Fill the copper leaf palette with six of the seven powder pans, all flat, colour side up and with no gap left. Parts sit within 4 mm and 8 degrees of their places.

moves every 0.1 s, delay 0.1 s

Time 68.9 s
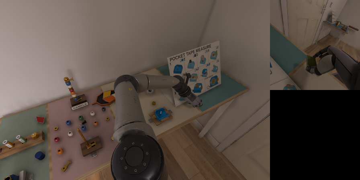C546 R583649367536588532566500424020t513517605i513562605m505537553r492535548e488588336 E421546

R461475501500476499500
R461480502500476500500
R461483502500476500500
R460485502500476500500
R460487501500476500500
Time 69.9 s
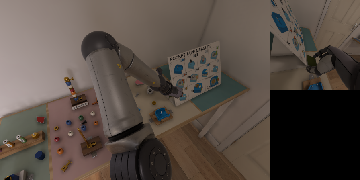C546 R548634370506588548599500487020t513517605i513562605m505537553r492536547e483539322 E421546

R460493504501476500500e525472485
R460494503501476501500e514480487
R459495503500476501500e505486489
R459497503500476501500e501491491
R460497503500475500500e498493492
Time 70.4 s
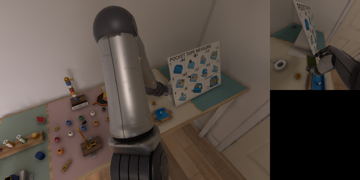C546 R533632371491587548598500519020t513517605i513562605m505537553r492536547e489531317 E421546

R460497503500475500500e496495494
R460498503500476500500e495497495
R460499503500476500500e495498496
R460500503500476500500e497499497
R460501503500475500500e497500499
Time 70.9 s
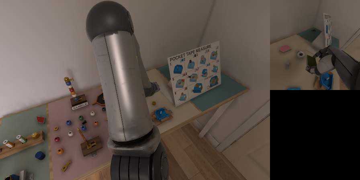C546 R515631373475587542585500553020t513517605i513562605m505537553r492536547e487528314 E421546

R460501503500475501500e498501500
R460502504500476501500e496502501
R460502504500476500500e497503502
R460503504500476500500e495505504
R460504503500476500500e499505505
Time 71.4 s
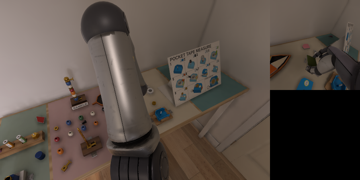C546 R497632374461587529561500580020t513517605i513562605m505537553r492536547e485529314 E421546

R460505504500476500500e503506507
R460506504500476500500e505507508
R460507504500475501500e500510509
R460508504500475501500
R460510503500476500500
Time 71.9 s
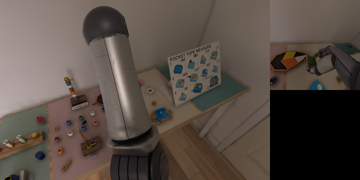C546 R480635376454587514528500596020t513517605i513562605m505537553r492536547e484531316 E421546

R459511504500476500500
R460513504500476500500
R459516504500476500500
R460519504501476500500
R461524504500477500500
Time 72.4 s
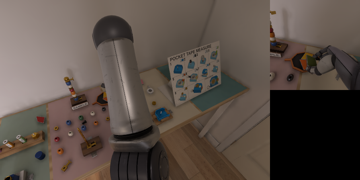C546 R462641377452587496492500600020t513517605i513562605m505537553r492536547e487537322 E421546

R465527503500479501500
R472530502500484500500
R480530501501488500500
R489524501
R495516500
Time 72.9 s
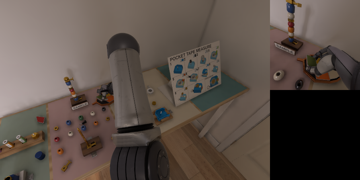C546 R448653378455588482464500593020t513517605i513562605m505537553r492536547e491551331 E421546

R499508500500499501500
hold
hold
hold
hold
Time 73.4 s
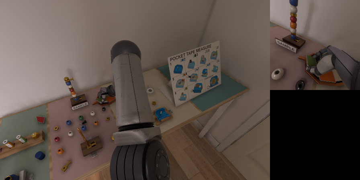C546 R447657379455587481461500592020t513517605i513562605m505537553r492536547e492555333 E421546

R501499499
R502500499500500499500
hold
R501501499501499499500
R501503499
R501504499
R500504499
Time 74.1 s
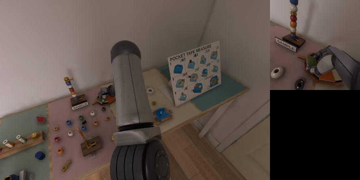C546 R448658379456588481460500592020t513517605i513562605m505537553r492536547e492556333 E421546

R500503499t502509498
R500502500
hold
R501500501
R501499501
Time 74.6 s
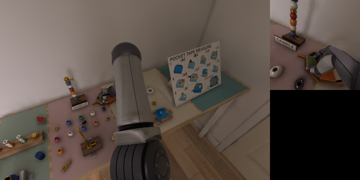C546 R448659379456588481460500592020t514517604i513563605m505537553r492536547e492557334 E421546

R501499501499501500500
R501500501
R500501501498500499500
R500503501497500498500
R499503501496500498500
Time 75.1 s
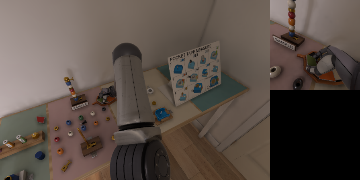C546 R448660380456588480461501592020t515517604i513562605m505537553r492536547e493558334 E421546

R500503500496500498500t499509498
hold
hold
hold
R500499498t500507499i500493499
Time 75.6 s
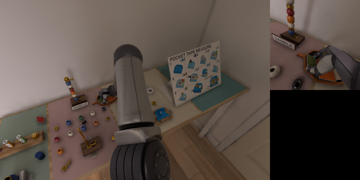C546 R448661380458588476461506592020t514517604i513562605m505537553r492536547e493559335 E421546

Rt500502500i500498500
Rt500499500i500501500
R500500499500499500500t500498500i500502500
Rt500497500i500503500
Rt500497500i500503500
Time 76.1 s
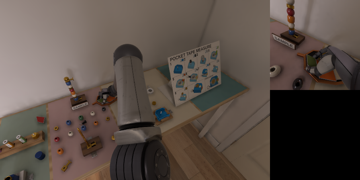C546 R448661380458588476460506592022t514516604i513564606m505537553r492536547e493559334 E421546

R500499499t500497500m500500502r500499502
Rm500499503
Rt499498500m500500505r500499504
Rm500500505r500499505
Rm500500505r500499505
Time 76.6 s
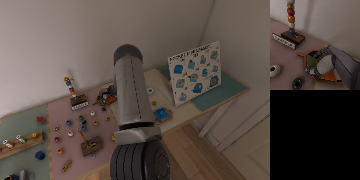C546 R448661380458588476460506591027t513512604i513567606m505537558r492534551e493559335 E421546

Rm500500504r500499504
Rr500500503
hold
Rm500500501
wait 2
R500494499t500497500i500503500
R500489498
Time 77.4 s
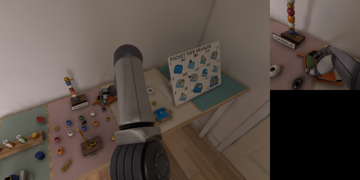C546 R448661380458588476460506591028t513511604i513567606m505537562r492534555e493559334 E421546

R498481496i500502500
R495475491501500501500t500499500
R488464483502500501500
R482456474503500502500
R479454470504500501500
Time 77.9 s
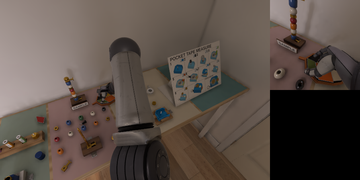C546 R447653377458588477460505591031t513509604i513570606m505537562r492534555e491551331 E421546

R480458470503500501500
R485469476502500501500
R490480483502500501500
R494489491
R497495496
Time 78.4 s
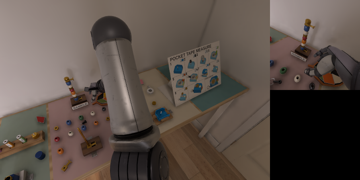C546 R439637367456588481460500592032t513509604i513570606m505537562r492534555e485536321 E421546

hold
hold
hold
R497500499
R490499498501499502500
R479499497502497504500
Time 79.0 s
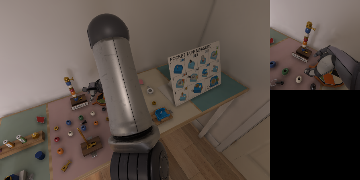C546 R437636366456588481460499592032t513509604i513570606m505537562r492534555e484535320 E421546

R466499495504496506500e490509504
R454499493505495508500e486512504
R444498490507496510500e483515505
R436498486507496512500e480518505
R431498483508498514500e478522505
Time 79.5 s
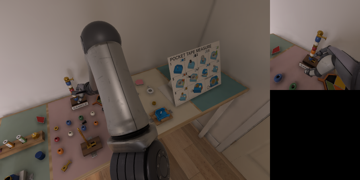C546 R420636364448584484455489589032t513509604i513570606m505537562r492534555e480539321 E421546

R430498481507500514500e477526505
R431499480506504514500e477528504
R435500480505508513500e478531504
R442503481503511511500e479533504
R451507482501515508500e481534503
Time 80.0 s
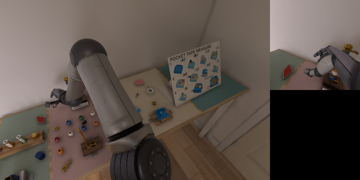C546 R390636356432573494463472589032t513509604i513570606m505537562r492534555e470549323 E421546

R461510485498517505500e484534503
R471515486494519501500e487534503
R481518488492520498500e489532502
R489522489489519495500e491531502
R495523489488518492500e493528501
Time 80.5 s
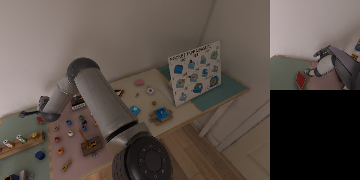C546 R375641351430570508488477597032t513509604i513570606m505537562r492534555e463564324 E421546

R499523489487516491500e496525501
R502521489487513491500e497522501
R504518490488510492500e498518501
R504514491490507493500e499511500
R504509493493505495500e499508500
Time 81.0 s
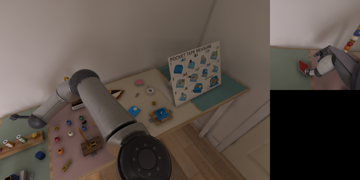C546 R376651347441580508507495600032t513509604i513570606m505537562r492534555e461574324 E421546

R502505495
hold
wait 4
R501498499
R502498499
hold
